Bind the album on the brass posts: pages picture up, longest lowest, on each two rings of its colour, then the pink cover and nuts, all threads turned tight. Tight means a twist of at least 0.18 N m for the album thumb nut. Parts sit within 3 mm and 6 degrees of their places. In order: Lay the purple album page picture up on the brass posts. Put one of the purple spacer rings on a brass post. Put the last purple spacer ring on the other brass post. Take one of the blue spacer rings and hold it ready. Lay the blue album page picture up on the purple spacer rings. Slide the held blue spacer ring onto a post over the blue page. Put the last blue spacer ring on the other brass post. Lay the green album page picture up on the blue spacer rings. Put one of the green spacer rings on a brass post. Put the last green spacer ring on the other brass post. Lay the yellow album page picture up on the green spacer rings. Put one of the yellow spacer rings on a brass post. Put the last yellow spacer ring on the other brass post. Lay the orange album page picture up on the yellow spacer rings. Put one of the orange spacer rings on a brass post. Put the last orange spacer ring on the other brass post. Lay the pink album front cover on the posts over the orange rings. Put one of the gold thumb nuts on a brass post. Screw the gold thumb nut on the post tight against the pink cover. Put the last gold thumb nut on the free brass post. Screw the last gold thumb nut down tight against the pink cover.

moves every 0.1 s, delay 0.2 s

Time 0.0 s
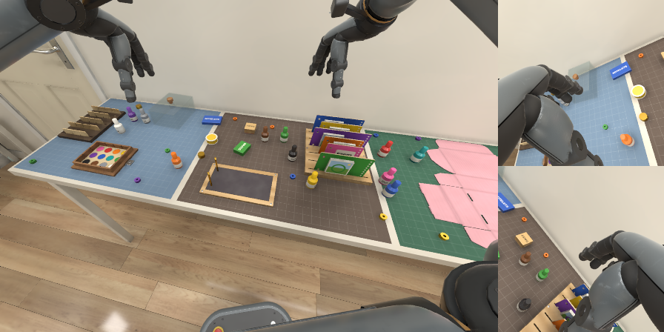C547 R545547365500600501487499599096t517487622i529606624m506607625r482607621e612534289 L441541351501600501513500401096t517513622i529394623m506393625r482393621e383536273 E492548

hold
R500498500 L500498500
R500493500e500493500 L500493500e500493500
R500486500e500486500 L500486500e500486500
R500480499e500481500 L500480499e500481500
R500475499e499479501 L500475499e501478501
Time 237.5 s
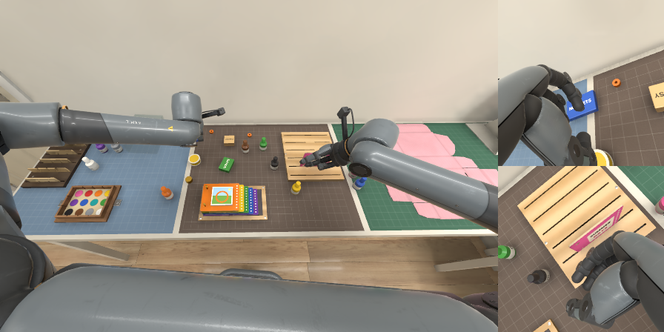C555 R550622342422563505557567547021t516528623i525566624m506566625r487540566e625562253 L455625377500600499540499409015t518476607i526432609m506456575r487460566e397546302 E504556

R558489516512492502500 L551516530
R546491513510494501500 L551517529501502500500
R532494509507495501500 L549518529
R516497504504497501500 L542525525501502500500
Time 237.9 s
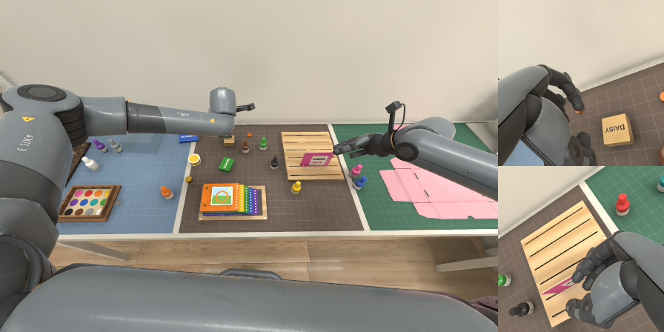C555 R576617349419558506547559565021t516528623i525566624m506566625r487540566e628550245 L477631390500600499538499408015t518476607i526432609m506456575r487460566e418553314 E504556

L534531520e553522501
L520532512e539519496
R499499499 L508526506
L499516501
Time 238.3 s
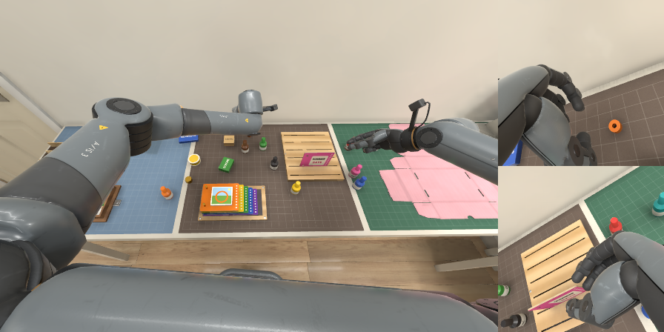C555 R584615351418557506543555571021t516528623i525566624m506566625r487540566e628549244 L496642401499600499536499407015t518476607i526432609m506456575r487460566e442563318 E504556

L498505500
R499500500
hold
L500502500
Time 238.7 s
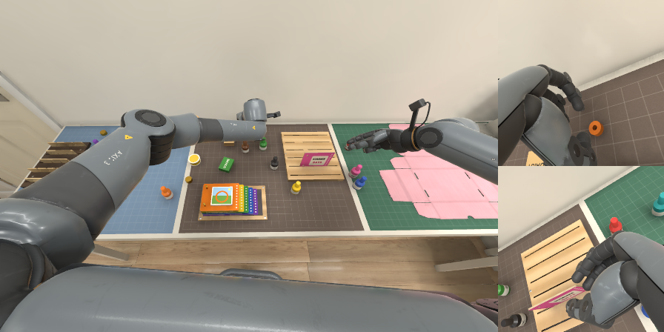C555 R584615351418557506543555571021t516528623i525566624m506566625r487540566e628549244 L498649402500600500536500407015t518476607i526432609m506456575r487460566e449567316 E504556

R501500499 L501508501
L501515501
L500518500
L500516500
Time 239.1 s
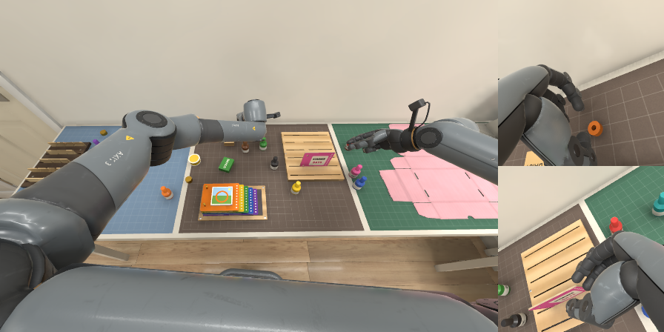C555 R584615351418557506543555571021t516528623i525566624m506566625r487540566e628549244 L499650403500600500536500407015t518476607i526432609m506456575r487460566e450568316 E504556

L500513500
L500509500
L500505500
hold
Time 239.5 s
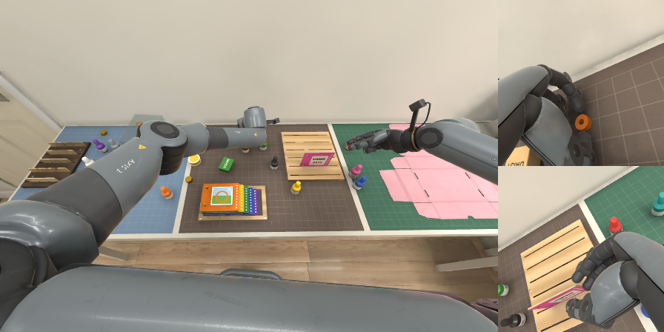C555 R585615351418557506543555571021t516528623i525566624m506566625r487540566e628549243 L499657402500600500536500407015t518476607i526432609m506456575r487460566e454573314 E504556

hold
Lt500498501i500502501
Lt500496501i500504501
hold
Lt500496500i500505500
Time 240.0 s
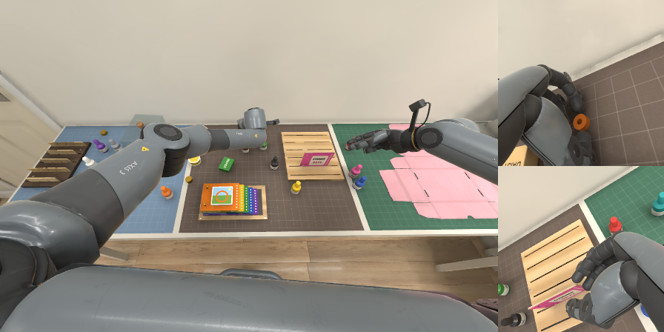C555 R585615351418557506543555571021t516528623i525566624m506566625r487540566e628549244 L499658403500600500536500407015t518476607i526432608m506456575r487460566e455574314 E504556

L499504500i500505500
Li500505500
R499500502 L498504499t500498500i500504500
Lt500497501i500504501
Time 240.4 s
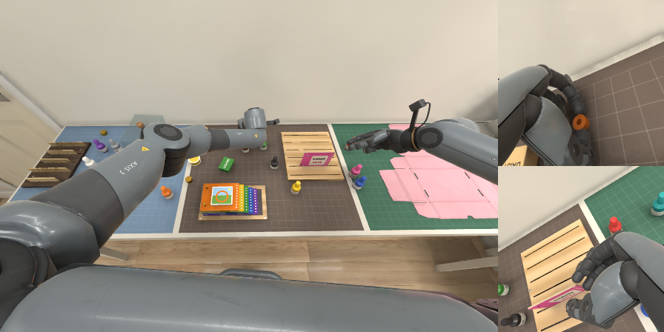C555 R585615351418557506543555571021t516528623i525566624m506566625r487540566e628549244 L499657403500600500536500407008t517472607i525438608m506456575r487460566e455574314 E504556

Lt500501500i500501500
Lt500498499i500502499m500500498r500500498
Lm500500497r500500497
Lt500497499i500503499m500500497r500500497
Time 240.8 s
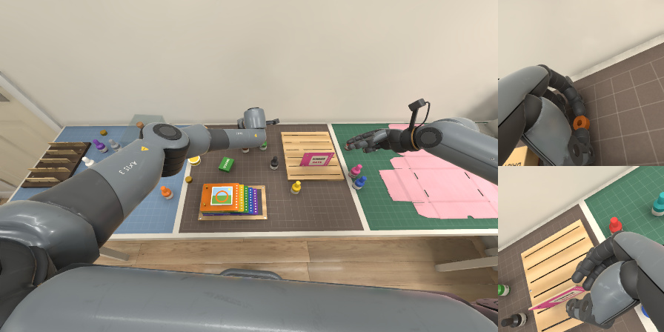C555 R584615351418557506543555571021t516528623i525566624m506566625r487540566e628549244 L499657403500600500536500407006t518471607i525440609m506456575r487460566e455574314 E504556

Lm500500497r500500497
Lm500500497r500500497
hold
L499502499m500500497r500500497
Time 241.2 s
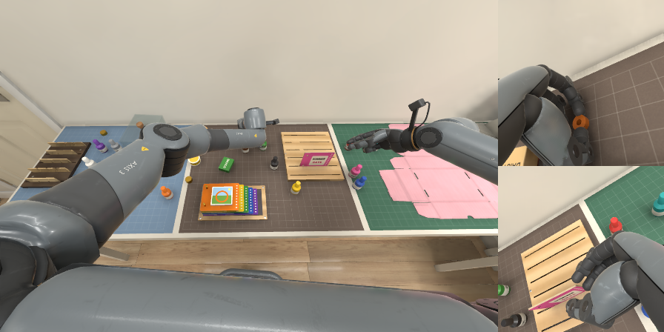C555 R584615351418557506543555571021t516528623i525566624m506566625r487540566e628549244 L499658403500600500536500407005t517470606i525440608m506456571r487460563e455574314 E504556

L499498499
L499491499i500504499m500500497r500499498
L499480500
L499470499t501497500m500499498r500499499e482479509
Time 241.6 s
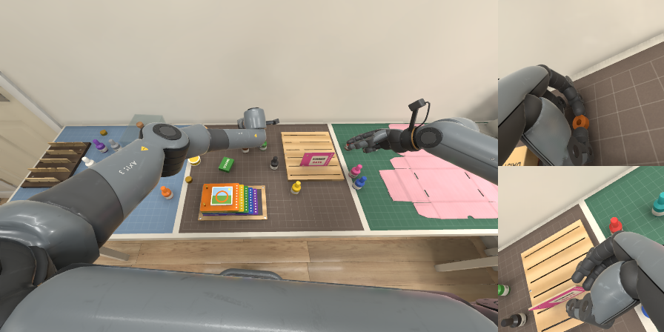C555 R584615351418557506543555571021t516528623i525566624m506566625r487540566e628549244 L498657403500600500536500407005t517470606i525440608m506456568r487460559e454573314 E504556

R500500499 L499457496e476471511
L496449490e467468509
R500500499 L487458474e455473504
L477474457e447478498
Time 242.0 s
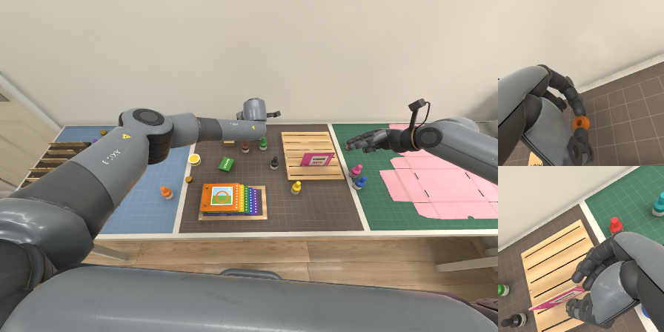C555 R584615351418557506543555571021t516528623i525566624m506566625r487540566e628549244 L498645402500600500536500407005t517470607i525441608m506455565r487458558e446565317 E504556

L472488447e444484490
R499499500 L470496444e449490486
L471499443e454492483
L472499443e458493481
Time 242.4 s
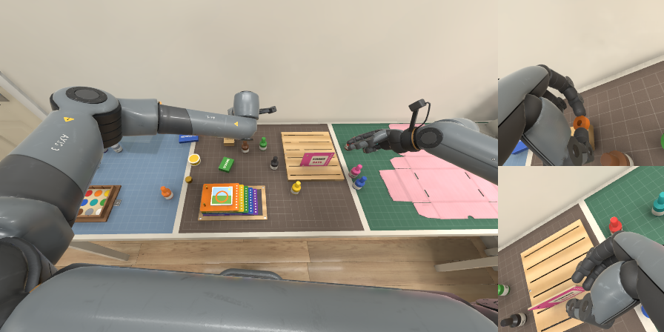C555 R584615351418557506543555571021t516528623i525566624m506566625r487540566e628549244 L490632386500600501536501407006t517470607i525441608m506455565r487458558e425555317 E504556

L473499444e461494479
L472499444e465494478
L472499444e465494475
L472499443e467494473
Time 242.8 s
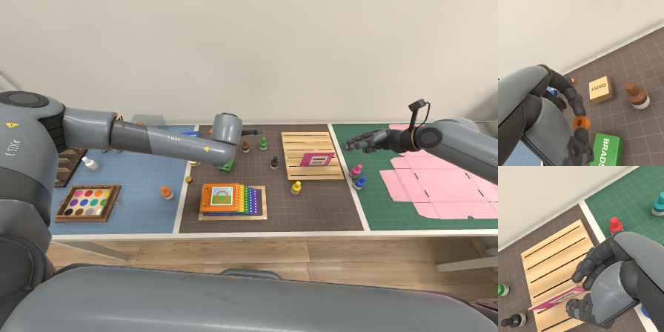C555 R584615351418557506543555571021t516528623i525566624m506566625r487540566e628549244 L478631363500600501536501407006t517470607i525441608m506455565r487458558e407552308 E504556

L472499444e468492471
L474501449499500500500e472494471
L483510464e483501481
L491516480
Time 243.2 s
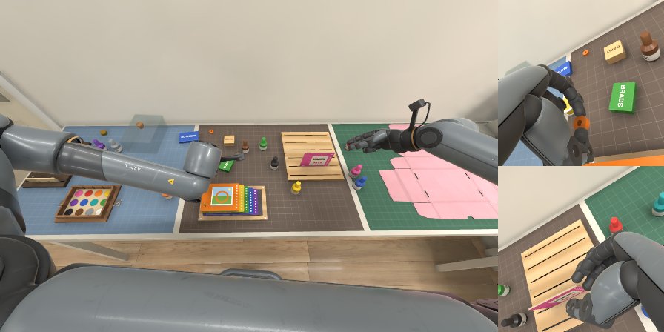C555 R584615351418557506543555571021t516528623i525566624m506566625r487540566e628549244 L467630339500600501536501407006t517470607i525441608m506455565r487458558e392549297 E504556

L497513493
L500506499499500500500
L500501500
R500500499
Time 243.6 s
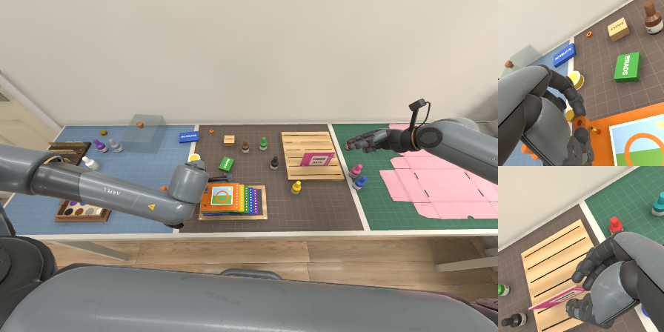C555 R584615351418557506543555571021t516528623i525566624m506566625r487540566e628549244 L462635329500600501536501407006t517470607i525441608m506455565r487458558e388551292 E504556

L499500499
L500504500499500500500
L501508500
L501509500499500501500
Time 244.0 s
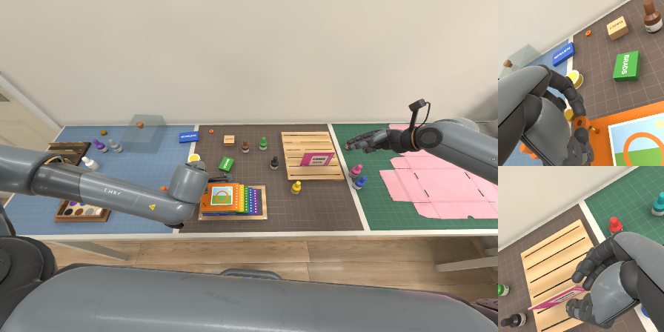C555 R584615351418557506543555571021t516528623i525566624m506566625r487540566e628549244 L462635329500600500535500407006t517470607i525441608m506455565r487458558e388551292 E504556

L501508499
L500509499
L500511499
L500511500
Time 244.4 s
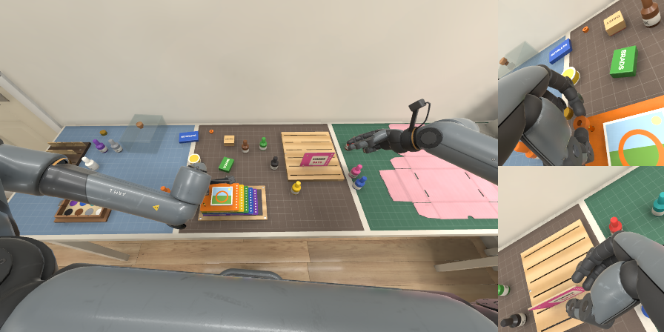C555 R584615351418557506543555571021t516528623i525566624m506566625r487540566e628549244 L462639328499600499536499407006t517470607i525441608m506455565r487458558e389553293 E504556

L500510500t501497499i500503499
Lt500499500i500501500
L500502500t500501500i500499500
Lt500502500i500498500
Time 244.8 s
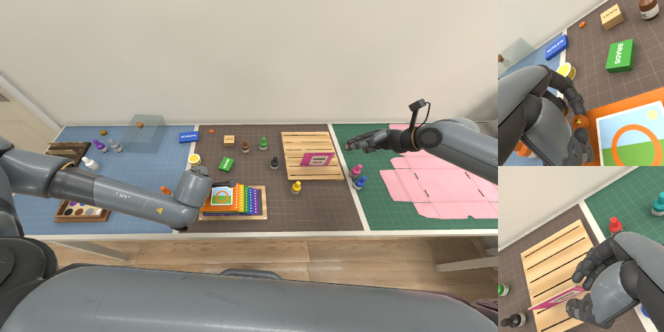C555 R584615351418557506543555571021t516528623i525566624m506566625r487540566e628549244 L462643328499600499535499407005t517470607i525441608m506455565r487458558e390556293 E504556

Lt500502500i500498500
Lt500503500i500497500
Lt500505500i501494500m500500502r500500501
Lt500503500m500501505r500501505
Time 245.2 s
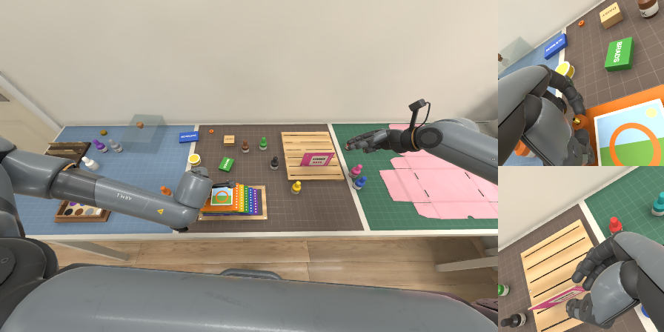C555 R584615351418557506543555571021t516528623i525566624m506566625r487540566e628549244 L462644328499600499536499407008t517472608i525439609m506455565r487458558e390556293 E504556

Li500496500m500500506r500501505
Lm500500506r500501506
Lm500500505
Lr500500503
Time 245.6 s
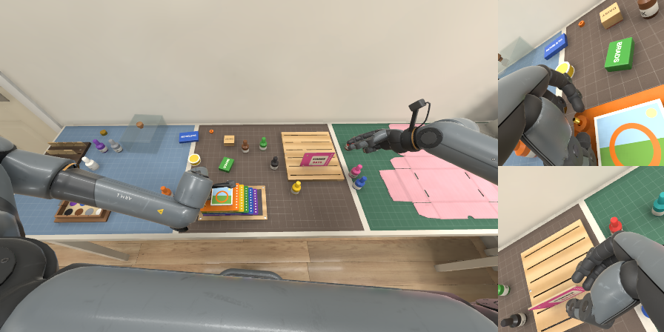C555 R584615351418557506543555571021t516528623i525566624m506566625r487540566e628549244 L462644328499600499536499407015t517476608i526433609m506456570r487459562e390556293 E504556

hold
hold
L500488504500501500500
L499478511500503500500e495482498
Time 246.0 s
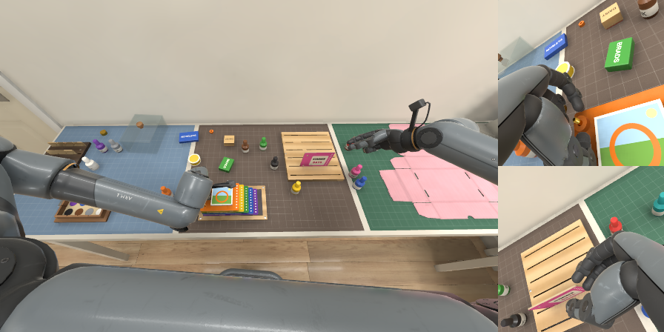C555 R584615351418557506543555571021t516528623i525566624m506566625r487540566e628549244 L462644328499600499536499407015t517476608i526432609m506456574r487460566e390556293 E504556

L497477530500510499500e494475496
L495481549500517499500e495473497
L494484560500520500500
L494486563500521500500
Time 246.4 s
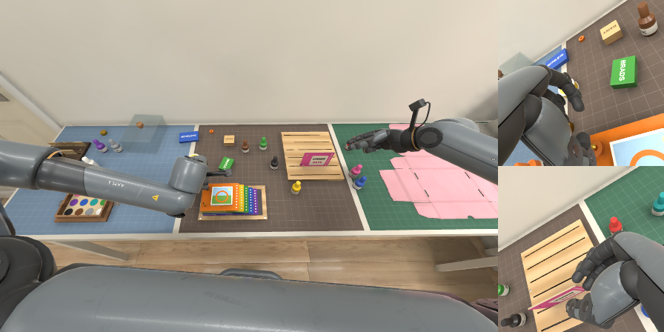C555 R584615351418557506543555571021t516528623i525566624m506566625r487540566e628549244 L461636338499600499526499403015t517476608i526432609m506456574r487460566e388550293 E504556

L494490564500522499500
L494494564501523499500e509490511
L494500564501523499500
L495504563500523499500
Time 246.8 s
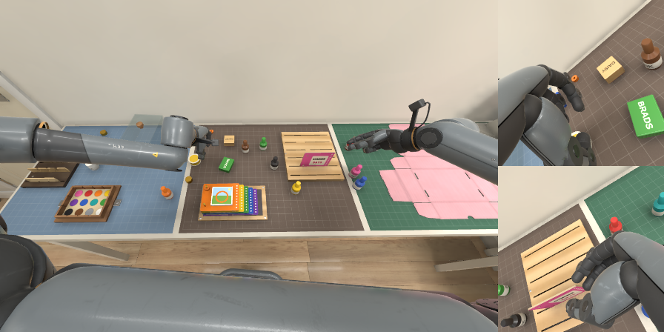C555 R584615351418557506543555571021t516528623i525566624m506566625r487540566e628549244 L459631364499600498494498400015t517476608i526432609m506456574r487460566e389542293 E504556

L496508554500520499500
L497510544501517499500
L497511539501515500500
L497513535501513500500e533503522
